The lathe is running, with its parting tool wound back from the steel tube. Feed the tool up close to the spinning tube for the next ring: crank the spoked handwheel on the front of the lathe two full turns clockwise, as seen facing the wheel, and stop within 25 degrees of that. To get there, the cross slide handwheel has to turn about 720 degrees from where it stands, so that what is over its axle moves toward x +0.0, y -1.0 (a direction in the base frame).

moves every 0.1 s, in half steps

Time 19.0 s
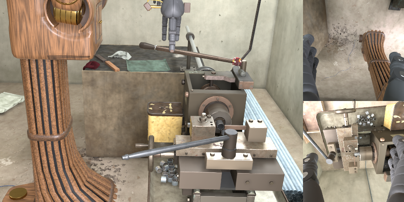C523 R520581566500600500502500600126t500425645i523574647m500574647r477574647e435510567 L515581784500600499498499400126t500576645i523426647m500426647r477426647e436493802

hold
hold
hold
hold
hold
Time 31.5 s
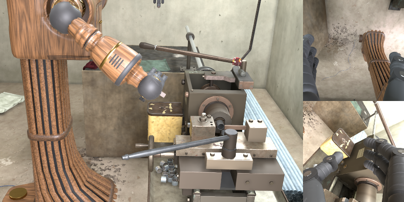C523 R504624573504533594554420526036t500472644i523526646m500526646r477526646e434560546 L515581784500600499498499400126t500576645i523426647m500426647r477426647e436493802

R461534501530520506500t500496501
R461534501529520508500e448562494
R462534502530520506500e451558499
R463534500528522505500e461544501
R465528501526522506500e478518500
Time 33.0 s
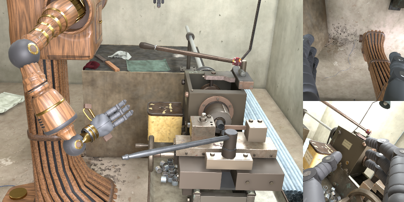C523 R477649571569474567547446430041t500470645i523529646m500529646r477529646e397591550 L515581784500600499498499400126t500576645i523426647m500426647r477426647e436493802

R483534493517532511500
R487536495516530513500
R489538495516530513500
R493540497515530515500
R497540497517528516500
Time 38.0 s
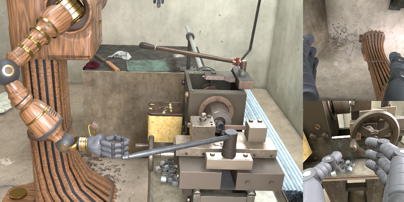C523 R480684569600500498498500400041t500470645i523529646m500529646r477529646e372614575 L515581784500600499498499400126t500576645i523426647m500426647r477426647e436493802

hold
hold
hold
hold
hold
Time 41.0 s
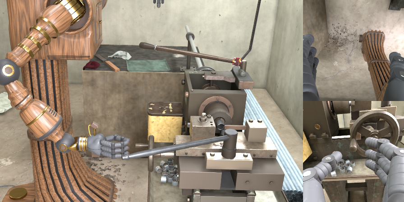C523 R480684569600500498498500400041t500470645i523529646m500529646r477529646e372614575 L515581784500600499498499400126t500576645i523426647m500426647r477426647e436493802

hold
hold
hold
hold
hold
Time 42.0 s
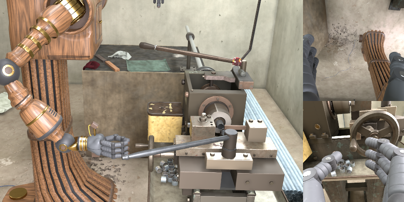C523 R480684569600500498498500400041t500470645i523529646m500529646r477529646e372614575 L515581784500600499498499400126t500576645i523426647m500426647r477426647e436493802

hold
R508500501
R520500500
R532500500
R541502500
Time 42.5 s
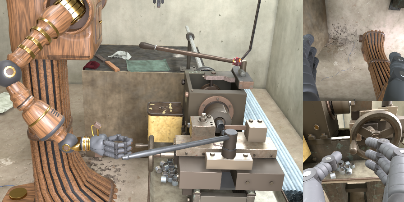C523 R484684569600500498498500400041t500470645i523529646m500529646r477529646e373616575 L515581784500600499498499400126t500576645i523426647m500426647r477426647e436493802

R543504501
R543502501
R537500500
R530500500
R524500499
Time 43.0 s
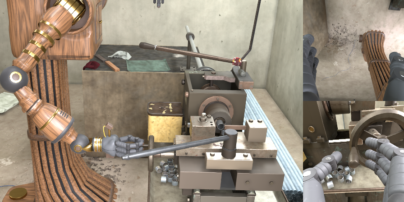C523 R494685569600500498498500400041t500470645i523529646m500529646r477529646e378622576 L515581784500600499498499400126t500576645i523426647m500426647r477426647e436493802

R517500501
hold
R503498499
hold
hold
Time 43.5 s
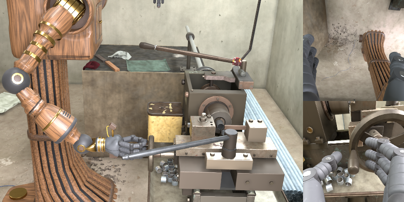C523 R497685569600500498498500400041t500470645i523529646m500529646r477529646e379623577 L515581784500600499498499400126t500576645i523426647m500426647r477426647e436493802

hold
Rt500509500i500492500m500492500r500492500
Rt500511500i500489498m500492501r500489498
Ri500486496m500492501r500486496
Ri500486495m500492500r500486495
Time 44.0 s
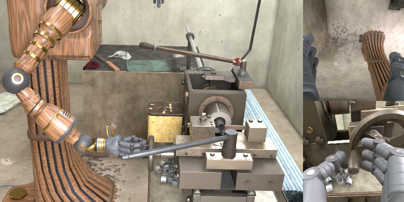C523 R497685569600500498498500400027t500478645i523519645m500522647r477519645e379623577 L515581784500600499498499400126t500576645i523426647m500426647r477426647e436493802

Ri500487495r500487495
Ri500487494r500487494
Ri500487494r500487494
Ri500488493r500488493
Ri500488493r500488493
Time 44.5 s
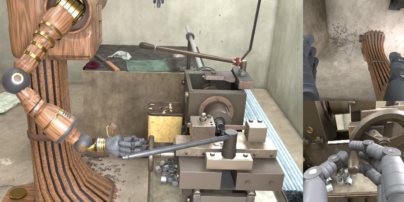C523 R497685569600500498498500400018t500481645i523500636m500517647r477501636e379623577 L515581784500600499498499400126t500576645i523426647m500426647r477426647e436493802

Ri500489492r500489492
Ri500489492r500489492
Ri500492492r500492492
Ri500495495r500495495
R499496502
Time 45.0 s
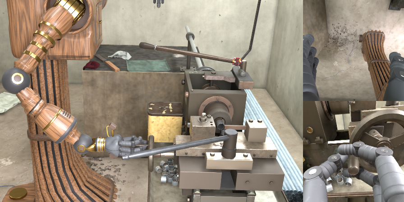C523 R497685569600500498498500400018t500481645i523487625m500517647r477487625e379623577 L515581784500600499498499400126t500576645i523426647m500426647r477426647e436493802

R498486504
R499472502
R499454493
R500442480
R499448465
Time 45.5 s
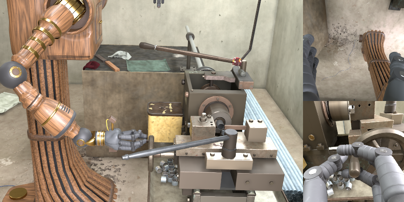C523 R497677568600500498498500400018t500481645i523486625m500516647r477485624e380613568 L515581784500600499498499400126t500576645i523426647m500426647r477426647e436493802

R500460452500500500500r500502501
R500474444r500503502
R499490439500500500500r500504503
R499506439r500505504
R499520439t500507499r500504504
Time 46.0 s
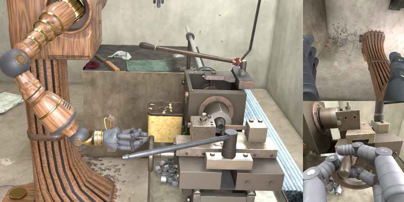C523 R497669554600500500500500400025t500474646i523486625m500516647r477487626e388601557 L514581784500600499498499400126t500576645i523426647m500426647r477426647e436493802

R499534439t500514497r500501501
R500540444t500519495r500498498
R498544454t500520493r500497497
R496550464t500519492
R496556474t500514493i500498498r500498499
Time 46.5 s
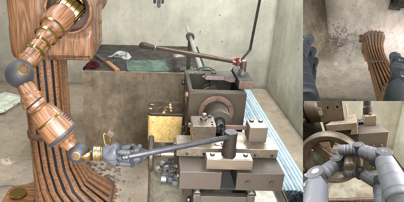C523 R497679541600500499499500400013t500486644i523487625m500516647r477487625e389613564 L515581784500600499498499400126t500576645i523426647m500426647r477426647e436493802

R494564482t500508495i500497498
R495570496t500502497i500496497
R495570511t500495500i500495496
R496562531t500489502i500495496
R497550549
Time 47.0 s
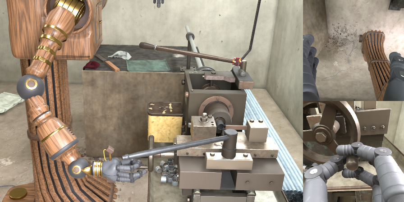C523 R497695542600500499499500400015t500484642i523485624m500516647r477486625e393629575 L515581783500600499498499400126t500576645i523426647m500426647r477426647e436493802

R499532560t500495503i500502501
R500516563t500499502i500504503
R501500561i500507504m500496499
R502484562t500502500i500506504m500486496
R504468562m500482496
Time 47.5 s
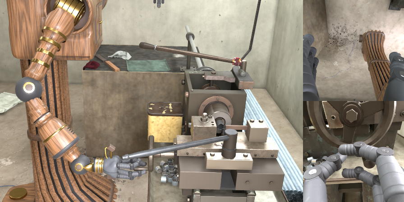C523 R496701555600502498498501400034t500479645i523488626m500531650r477486625e388633581 L515581783500600500498500400126t500576645i523426647m500426647r477426647e436494802

R506452563i500499500
R498452556i500496498m500481496
R499444543i500495497m500487496r500502501
R498432530r500508504
R498426516m500491497r500508505
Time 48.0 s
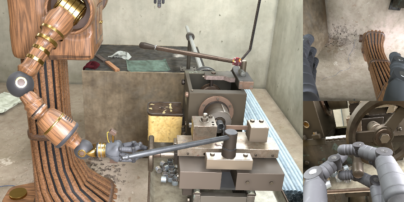C523 R497689569600500498498501400017t500480645i523486625m500515646r477482621e380627580 L515581784500600499498499400126t500576645i523426647m500426647r477426647e436493802

R497432503m500494498r500508505
R502436490r500508506
R504442476
R503450462
R500464448
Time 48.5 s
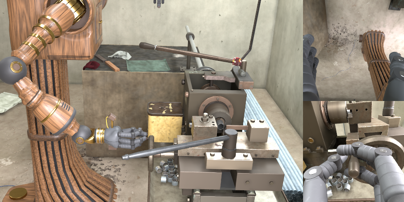C523 R497674566600501499499500400014t500480645i523486625m500512645r477489627e382607563 L515581784500600499498499400126t500576645i523426647m500426647r477426647e436493802

R499478441r500494496
R499496439r500492494
R499508439t500503499r500491493
R498522438t500508498r500492493
R497538440t500515496r500499499
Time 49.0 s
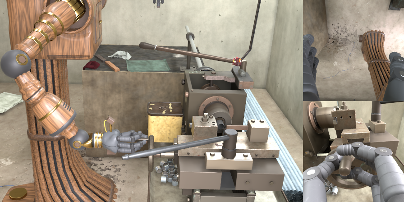C523 R497671550600500499499500400017t500475646i523486625m500509644r477482622e388602558 L514581785500600499498499400126t500576645i523426647m500426647r477426647e436493802

R498544447t500519494r500502502
R497546455t500520493r500504504
R495554465t500518493i500499499
R495558476t500514494i500498498r500502502
R496564488t500508496i500498497
